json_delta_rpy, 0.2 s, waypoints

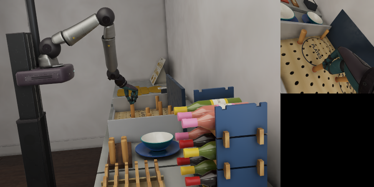R 477 191 143, 4 2 -100, 86 51 4, 0, tips 15 39 125, 24 47 125, 6 48 124, -10 41 61, -21 40 55. Base. Camera 497 -1664 556, 2 98 -19, 100 -4 -8

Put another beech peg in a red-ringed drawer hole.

{"arm": {"position": {"x": -3.5, "y": -2.8, "z": -8.2}, "rotation": {"roll": -0.6, "pitch": 0.7, "yaw": 0.1}, "thumb": {"thumb_x": 0.6, "thumb_y": 9.4, "thumb_z": -2.9}, "index": {"index_x": -1.1, "index_y": -3.4, "index_z": -1.1}, "middle": {"middle_x": -0.2, "middle_y": -1.0, "middle_z": -0.7}, "ring": {"ring_x": -0.1, "ring_y": 0.6, "ring_z": -0.1}, "little": {"little_x": 0.3, "little_y": 0.4, "little_z": -0.2}}, "base": {"forward": 0.0, "left": 0.1, "turn_left": 0.0}}
